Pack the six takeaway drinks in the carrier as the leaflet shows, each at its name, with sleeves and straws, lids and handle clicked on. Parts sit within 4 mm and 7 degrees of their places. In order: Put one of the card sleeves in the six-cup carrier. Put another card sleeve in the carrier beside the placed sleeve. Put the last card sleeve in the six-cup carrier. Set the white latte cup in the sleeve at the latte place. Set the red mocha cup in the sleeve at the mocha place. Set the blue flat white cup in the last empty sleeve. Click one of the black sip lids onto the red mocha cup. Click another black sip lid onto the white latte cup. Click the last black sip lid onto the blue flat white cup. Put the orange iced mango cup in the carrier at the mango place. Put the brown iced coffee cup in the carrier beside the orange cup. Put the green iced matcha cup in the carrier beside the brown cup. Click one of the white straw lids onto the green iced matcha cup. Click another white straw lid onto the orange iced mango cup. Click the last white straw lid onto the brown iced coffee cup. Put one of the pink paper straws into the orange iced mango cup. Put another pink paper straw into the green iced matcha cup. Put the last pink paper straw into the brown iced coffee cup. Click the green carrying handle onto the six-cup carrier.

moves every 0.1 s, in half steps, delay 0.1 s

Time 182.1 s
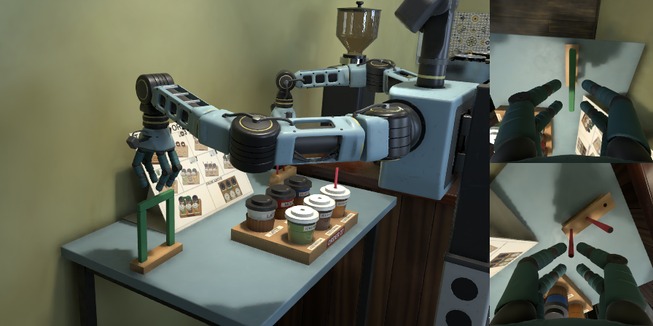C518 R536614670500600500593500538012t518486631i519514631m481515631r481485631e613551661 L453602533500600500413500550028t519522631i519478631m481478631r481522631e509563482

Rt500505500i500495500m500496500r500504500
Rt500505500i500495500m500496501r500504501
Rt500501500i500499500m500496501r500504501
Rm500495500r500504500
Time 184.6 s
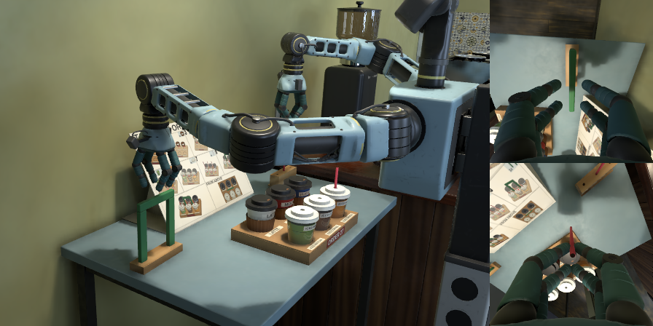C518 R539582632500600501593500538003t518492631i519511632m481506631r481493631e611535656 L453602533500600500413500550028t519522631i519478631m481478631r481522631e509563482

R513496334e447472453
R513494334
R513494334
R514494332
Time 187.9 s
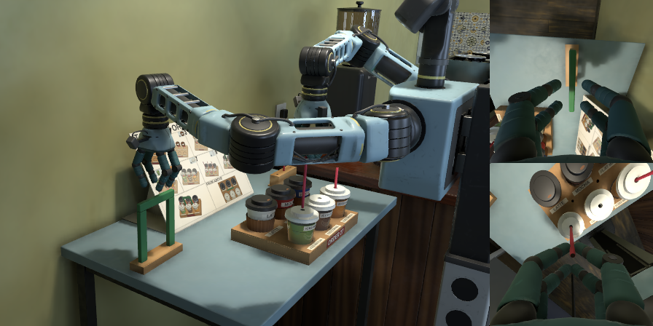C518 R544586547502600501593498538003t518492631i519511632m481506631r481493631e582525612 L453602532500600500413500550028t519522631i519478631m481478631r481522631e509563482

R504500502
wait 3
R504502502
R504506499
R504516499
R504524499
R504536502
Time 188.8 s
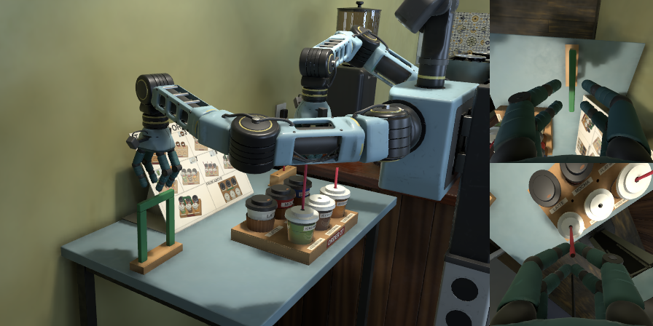C518 R545587547502600501593498538003t518492631i519511632m481506631r481493631e582526612 L453602532500600500413500550028t519522631i519478631m481478631r481522631e509563482

R504546502
R504560502
R503574500
R503582500
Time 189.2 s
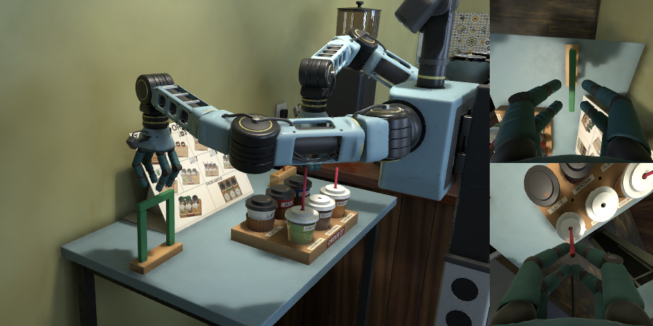C518 R545594547502600501593498538003t518492631i519511632m481506631r481493631e581528613 L453602532500600500413500550028t519522631i519478631m481478631r481522631e509563482

R503584500
R503574500
R503562500
R503546500500500500500
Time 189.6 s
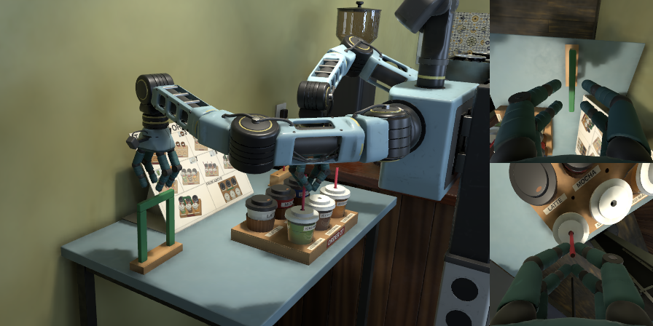C518 R545607547502600501593498538003t518492631i519511632m481506631r481493631e578533612 L453602532500600500413500550028t519522631i519478631m481478631r481522631e509563482

R504534502
R503520500
hold
hold
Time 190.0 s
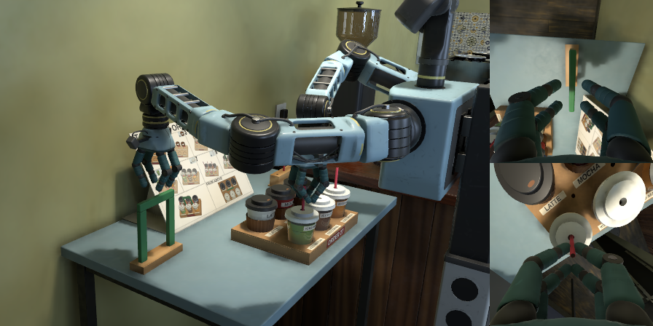C518 R545613547502600502593497538003t518492631i519511632m481506631r481493631e577536611 L453602532500600500413500550028t519522631i519478631m481478631r481522631e509563482

hold
hold
Rt500502499i500496499m500498499r500502499
Rt500499500i500499500m500499500r500499500
R504498502t500498500i500502500m500502500r500498500
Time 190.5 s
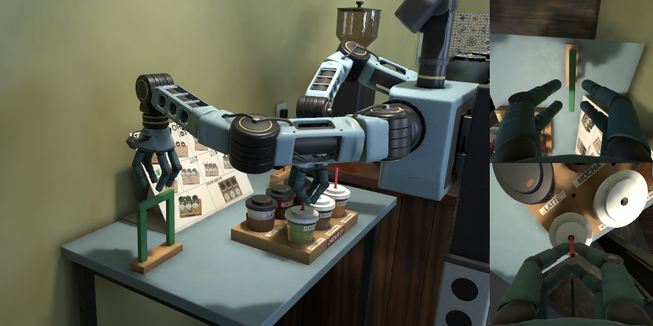C518 R545614547502600502593497538003t518492631i519511632m481506631r481493631e577536611 L453602532500600500413500550028t519522631i519478631m481478631r481522631e509563482

R504494502t500496500i500504500m500505500r500496500
R504478502t500490499i500511499m500511500r500490500
R504460502i500509499m500511500
R503446507t500494500i500504499
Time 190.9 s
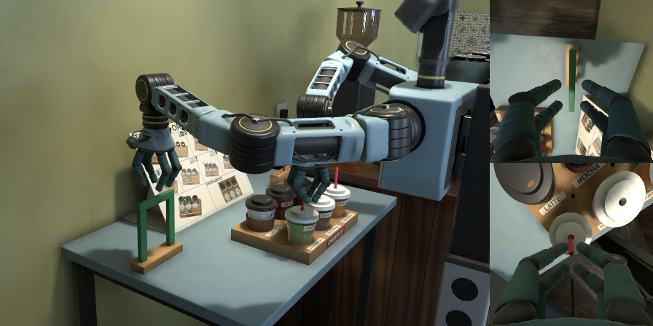C518 R545612547502600502593497538017t518485631i519517632m481513631r481487631e577535611 L453602532500600500413500550028t519522631i519478631m481478631r481522631e509563482

R502444522r500496500
R502454557i500499500
R502466593
R503480628
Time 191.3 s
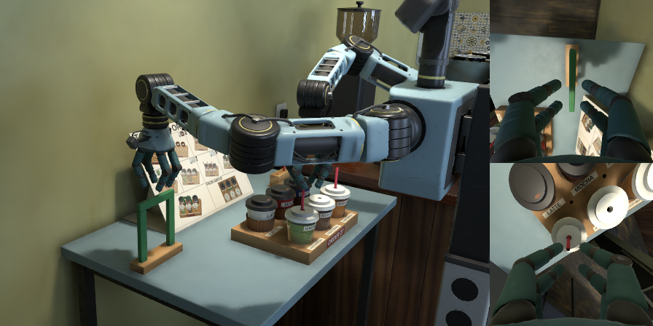C518 R545604551502600501593498538023t518481631i519519631m481519631r481481631e579532615 L453602532500600500413500550028t519522631i519478631m481478631r481522631e509563482

R502490650
R502496660500500500500
R503500664
R501500665e576510598
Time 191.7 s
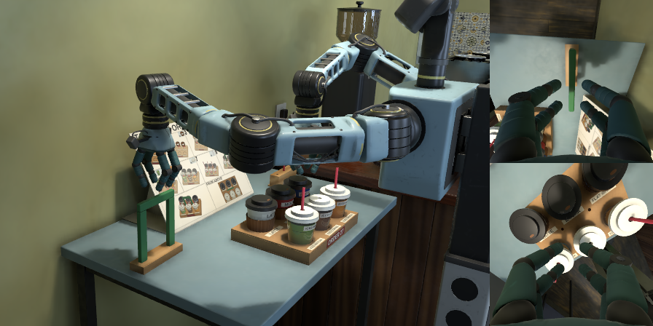C518 R544602575502600500593498537022t518481631i519519631m481519631r481481631e587531632 L453602533500600500413500550028t519522631i519478631m481478631r481522631e509563482

R503500667e580510587
R503500667
R503502667501500502500
R503502667
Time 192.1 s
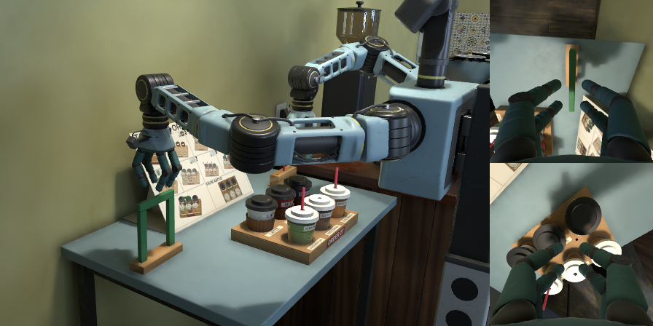C518 R544602601501600500593499538022t518481631i519519631m481519631r481481631e600533647 L453602532500600500413500550028t519522631i519478631m481478631r481522631e509563482

R503500667
R503500667
R504500666
R503502667
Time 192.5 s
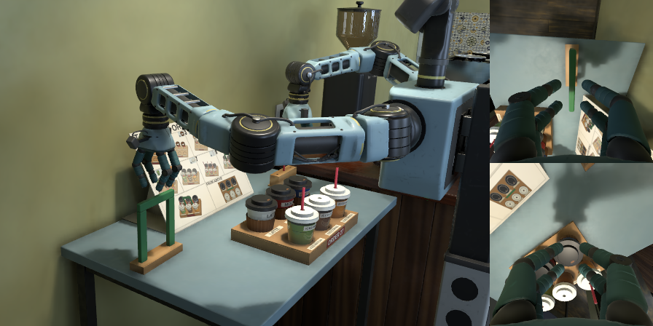C518 R543602627501600499593500538022t518481631i519519631m481519631r481481631e612537657 L453602533500600500413500550028t519522631i519478631m481478631r481522631e509563482

R503502667e536520520
R503502667e526514513
R503500667
R505502663
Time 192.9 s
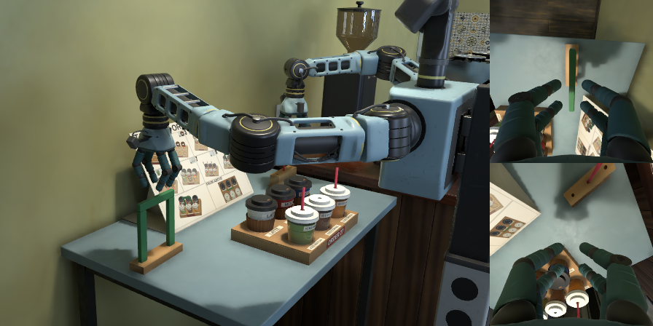C518 R543603654501600499593500538022t518481631i519519631m481519631r481481631e619541661 L453602533500600500413500550028t519522631i519478631m481478631r481522631e509563482

R504504653501500502500
R503510626
R502512593
R502510554
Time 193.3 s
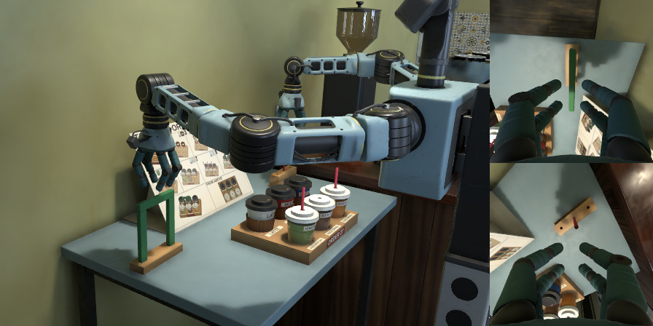C518 R543603677500600498593500538022t518481631i519519631m481519631r481481631e619544662 L453602533500600500413500550028t519522631i519478631m481478631r481522631e509563482

hold
R502502509
R501500502
hold
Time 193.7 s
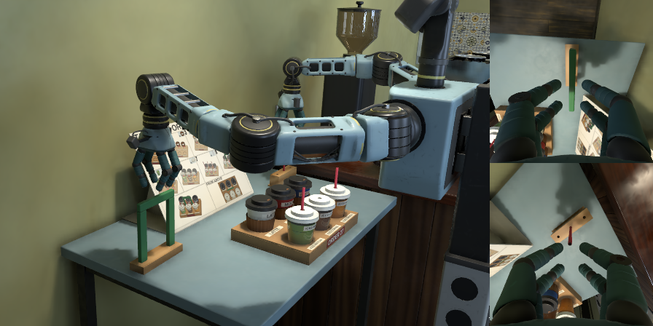C518 R543605682500600499593500538022t518481631i519519631m481519631r481481631e618545662 L453602533500600500413500550028t519522631i519478631m481478631r481522631e509563482

hold
hold
hold
R500498497
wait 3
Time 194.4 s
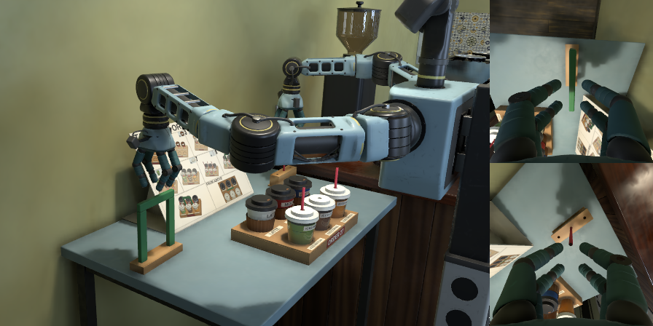C518 R543605682500600500593500538022t518481631i519519631m481519631r481481631e617545662 L453602533500600500413500550028t519522631i519478631m481478631r481522631e509563482

hold
R503512498
R502526496
R503540498
R503546498
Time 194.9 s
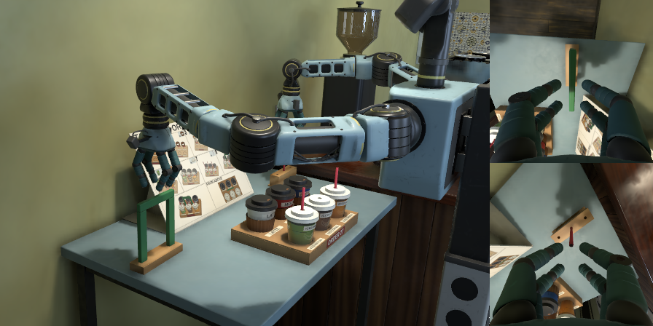C518 R543607681500600500593500538022t518481631i519519631m481519631r481481631e617546662 L453602533500600500413500550028t519522631i519478631m481478631r481522631e509563482

R504542499
R502534499
R503522498
hold
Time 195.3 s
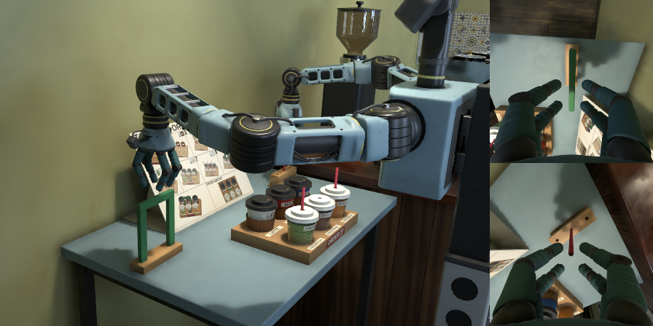C518 R543614681500600500593500538022t518481631i519519631m481519631r481481631e617549662 L453602533500600500413500550028t519522631i519478631m481478631r481522631e509563482

hold
R503500500
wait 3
Rt500505500i500495500m500496500r500504500
hold
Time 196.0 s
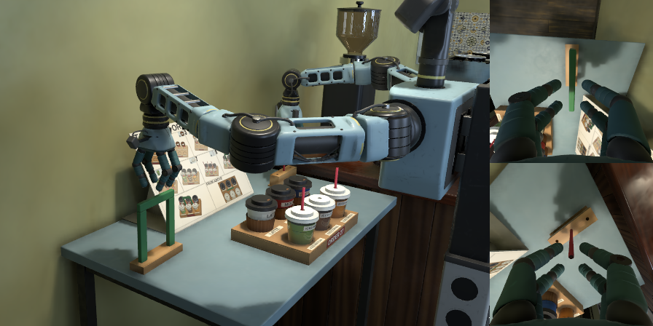C518 R543615681500600500593500538022t518481631i519519631m481519631r481481631e617549663 L453602533500600500413500550028t519522631i519478631m481478631r481522631e509563482

R504498499t500506500i500495500m500496500r500504500
Rt500506500i500495500m500496500r500504500
Rt500506500i500495500m500496500r500504500
Rt500506500i500495500m500496500r500504500
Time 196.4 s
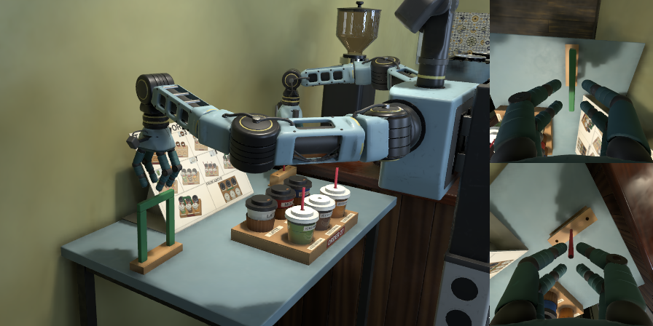C518 R543614681500600500593500538010t518488631i519514631m481515631r481485631e617549663 L453602533500600500413500550028t519522631i519478631m481478631r481522631e509563482

Rt500506500i500495500m500496500r500504500
R502498499t500500499i500500499m500496500r500504500
Ri500500499m500496500r500504500
Rm500495500r500504500
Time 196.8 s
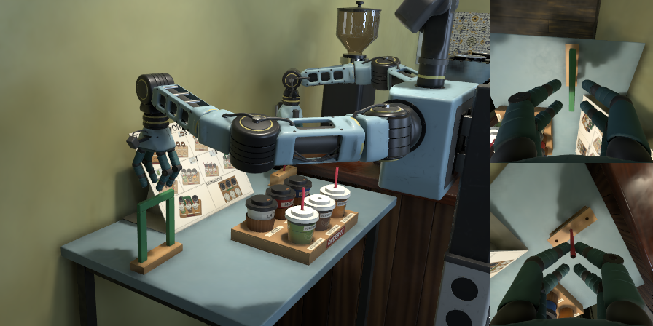C518 R543614681500600500593500538004t518492632i519512632m481510631r481490631e617549663 L453602533500600500413500550028t519522631i519478631m481478631r481522631e509563482

Rr500504500
Rt500502499i500497499m500498499r500502499
Rt500503499i500495498m500497498r500503498
Rt500504499r500504498
Rt500503499
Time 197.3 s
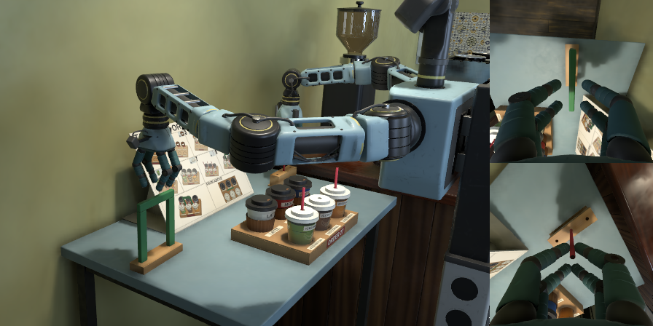C518 R543614681500600500593500538005t518491631i519511631m481507631r481493631e617549663 L453602533500600500413500550028t519522631i519478631m481478631r481522631e509563482

hold
Rr500503499
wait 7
Rt500501499i500498499m500498499r500501499
Rt500501500i500499500m500500501r500499500
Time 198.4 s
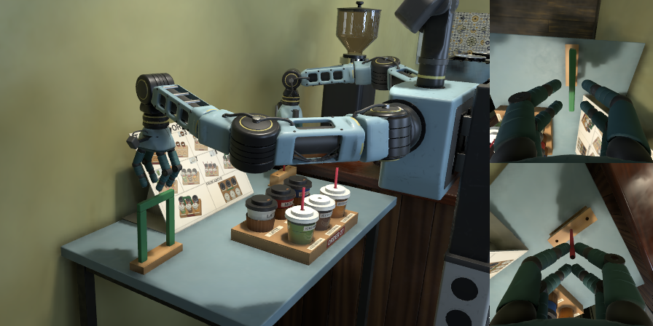C518 R543614681500600500593500538004t518491630i519511631m481507630r481493630e617549663 L453602533500600500413500550028t519522631i519478631m481478631r481522631e509563482

Rt500498500i500502500m500502500r500498500
Rt500496500i500504500m500505500r500496500
Rt500495500i500505500m500505500r500496500
Ri500503500m500506500r500494500
Rt500497500i500501500
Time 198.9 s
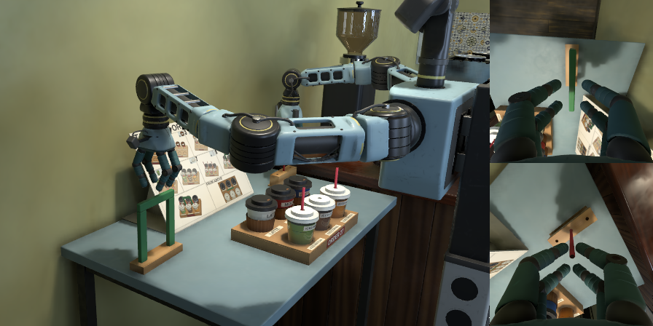C518 R543614681500600500593500538011t518488631i519515631m481510631r481490631e617549663 L453602533500600500413500550028t519522631i519478631m481478631r481522631e509563482

Rm500503500r500496500
R503500498m500502500
hold
R505498496
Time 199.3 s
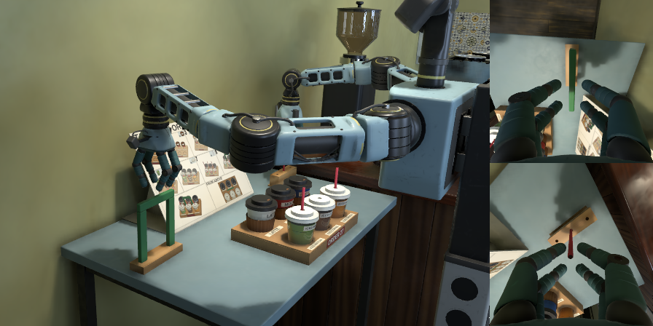C518 R543614681500600500593500538015t518485631i519516631m481515631r481485631e617549663 L453602533500600500413500550028t519522631i519478631m481478631r481522631e509563482

hold
R503498498
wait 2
Rt500504500i500496500m500496500r500504500
hold
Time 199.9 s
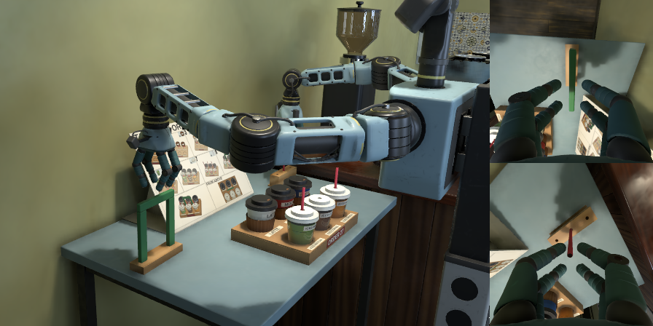C518 R543614681500600500593500538015t518485631i519516631m481515631r481485631e617549663 L453602533500600500413500550028t519522631i519478631m481478631r481522631e509563482

Ri500496500m500496500
Rt500504500i500496500m500496500r500504500
Ri500496500m500496500r500504500
Rt500504500i500496500m500496500r500504500
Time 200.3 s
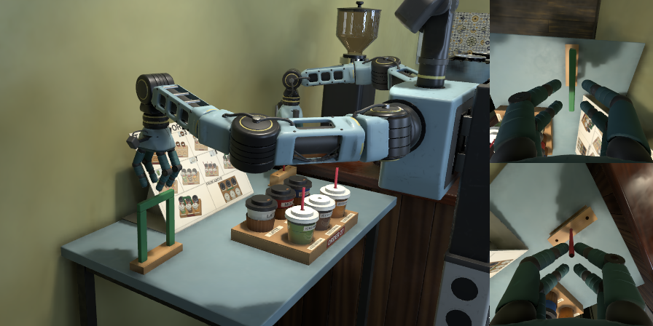C518 R543614681500600500593500538005t518490631i519511631m481510631r481489631e617549663 L453602533500600500413500550028t519522631i519478631m481478631r481522631e509563482

Rt500499500i500501500m500496500r500504500
Ri500501500m500496500r500504500
Rt500501500i500498499m500498500r500502500
Rt500504499i500493498m500496498r500504498
hold
Rt500504499
hold
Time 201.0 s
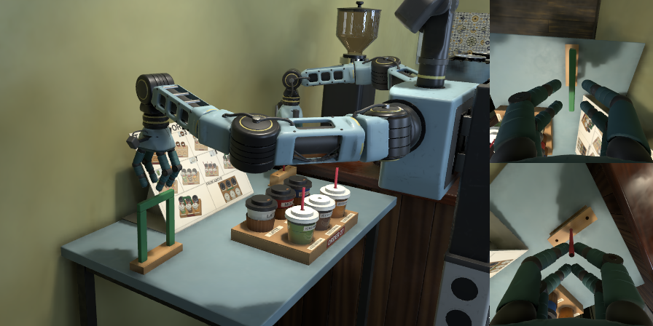C518 R543614681500600500593500538003t518491631i519510631m481506631r481493630e617549663 L453602533500600500413500550028t519522631i519478631m481478631r481522631e509563482

hold
R502480499
R502460499
R502440499
R502430496
R503422490
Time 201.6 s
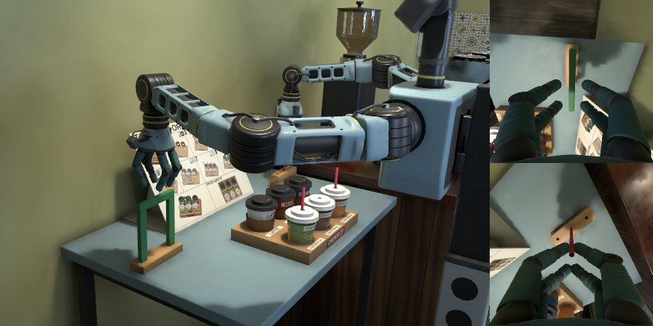C518 R543610681500600500593500538003t518491631i519510631m481506631r481493630e618547662 L453602533500600500413500550028t519522631i519478631m481478631r481522631e509563482

R505416478
R510416448e509460493
R515420413
R519436380
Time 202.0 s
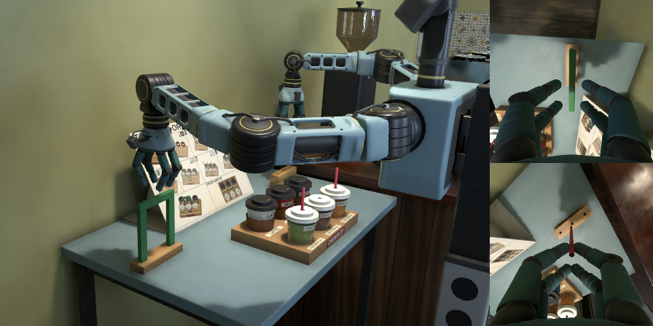C518 R543597678500600500593500538003t518491631i519510631m481506631r481493630e619543662 L453602533500600500413500550028t519522631i519478631m481478631r481522631e509563482

R522454357
R523468346
R524476340499498498500
R525478339e493470485
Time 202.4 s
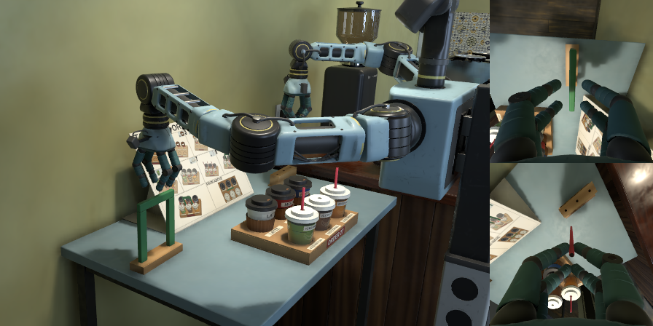C518 R546588658499600501593500538003t518491631i519510631m481506631r481493630e623537661 L453602533500600500413500550028t519522631i519478631m481478631r481522631e509563482

R525478339e484464480
R525478339
R525480339
R525480339
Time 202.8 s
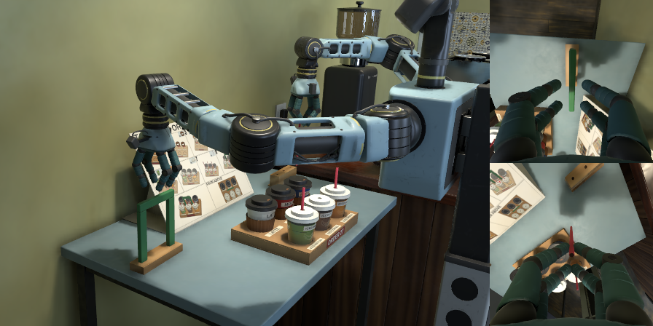C518 R550585632500600501592500538003t518491631i519510631m481506631r481493630e622532658 L453602533500600500413500550028t519522631i519478631m481478631r481522631e509563482

R525480339
R525478339
R527478338e443456441
R527480338e439454431
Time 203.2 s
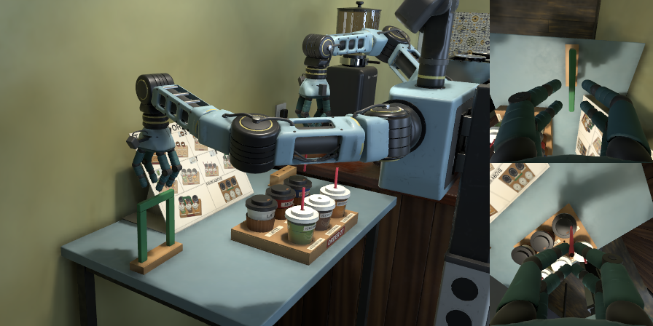C518 R553581607500600501592499538003t518491631i519510631m481506631r481493630e615525652 L453602533500600500413500550028t519522631i519478631m481478631r481522631e509563482

R525482339
R525490349
R522500364
R517516402
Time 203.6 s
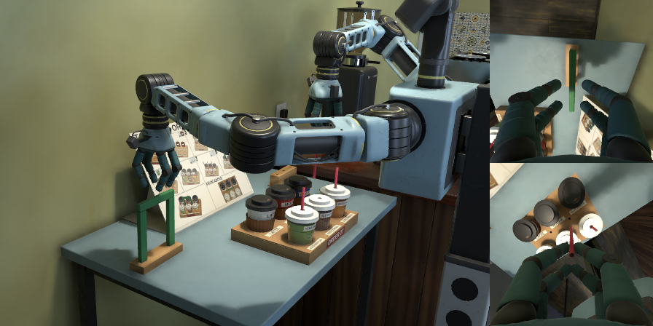C518 R557578582500600502592499538003t518491631i519510631m481506631r481493630e605518640 L453602532500600500413500550028t519522631i519478631m481478631r481522631e509563482

R513526439
R508524471
hold
hold
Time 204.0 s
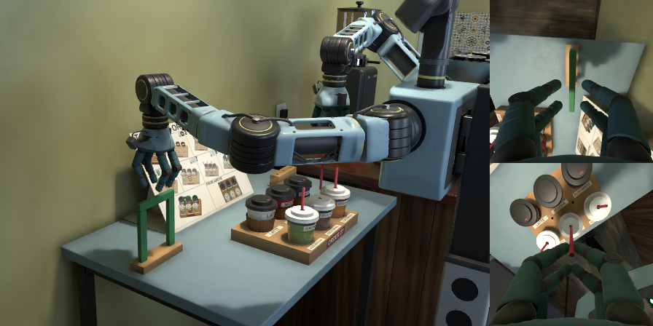C518 R559581569501600501592499538003t518491631i519510631m481506631r481493630e599516633 L453602532500600500413500550028t519522631i519478631m481478631r481522631e509563482

hold
hold
R502508499
R501514502
R501520502
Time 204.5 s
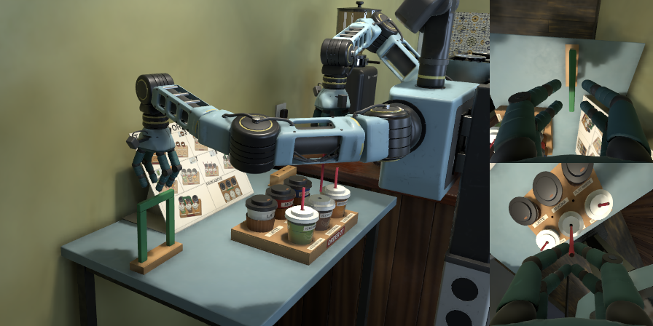C518 R559582568501600500592499538003t518491631i519510631m481506631r481493630e599517633 L453602532500600500413500550028t519522631i519478631m481478631r481522631e509563482

R503518500499500498500
R503512500
hold
hold
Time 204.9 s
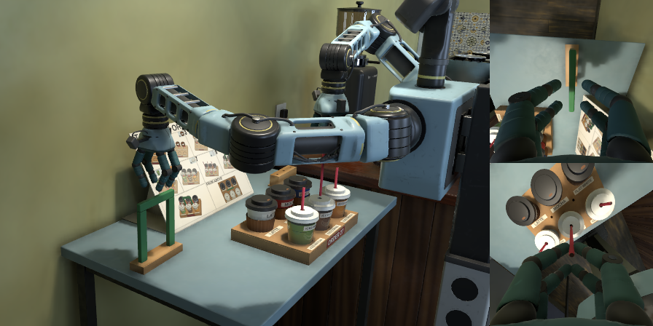C518 R559585569501600500592499538003t518491631i519510631m481506631r481493630e598518633 L453602532500600500413500550028t519522631i519478631m481478631r481522631e509563482

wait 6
R504500502
hold
hold
hold
R504500502
R504500505
R504500505501500502500
hold
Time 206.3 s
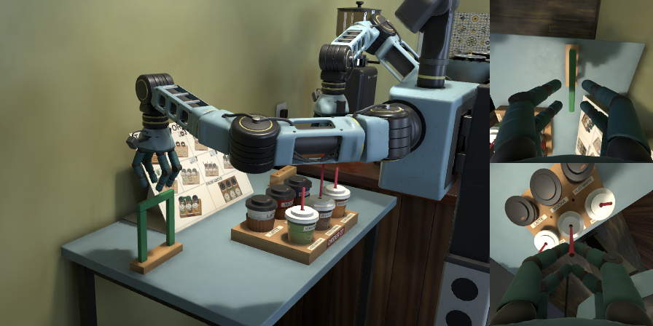C518 R559585569501600500592499538003t518491631i519510631m481506631r481493630e598518633 L453602532500600500413500550028t519522631i519478631m481478631r481522631e509563482

hold
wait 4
R503500500
R502500499
hold
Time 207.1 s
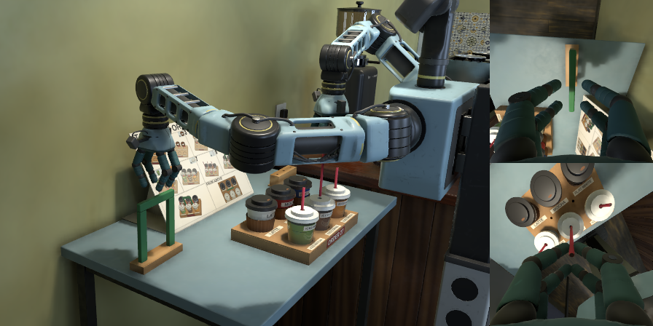C518 R559586569501600500592499538003t518491631i519510631m481506631r481493630e598518633 L453602532500600500413500550028t519522631i519478631m481478631r481522631e509563482

hold
R503500500
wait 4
R504502499
R504504499
R504512499
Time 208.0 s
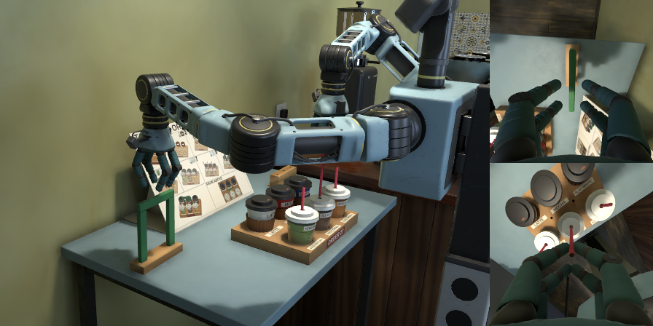C518 R559586569501600500592499538003t518491631i519510631m481506631r481493630e598518633 L453602532500600500413500550028t519522631i519478631m481478631r481522631e509563482

R503522500
R503534500497500500500
R503546500
R503562500e485514497
